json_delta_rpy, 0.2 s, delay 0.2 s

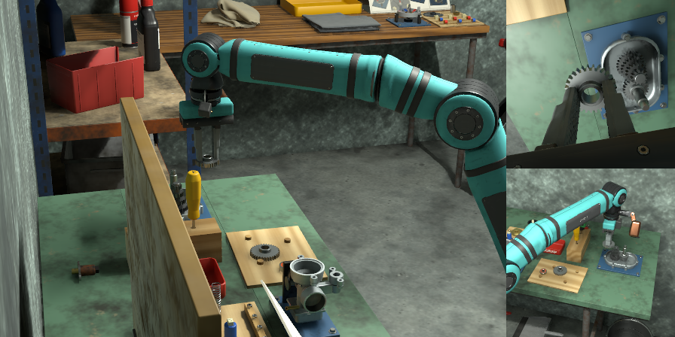R 766 -380 1027, 0 0 -100, 100 4 0, 25. Base. Camera 1032 1326 1730, -19 -90 -39, -98 21 0

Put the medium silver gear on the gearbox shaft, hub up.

{"arm": {"position": {"x": 19.3, "y": -17.5, "z": -17.7}, "grip": 0.01}}
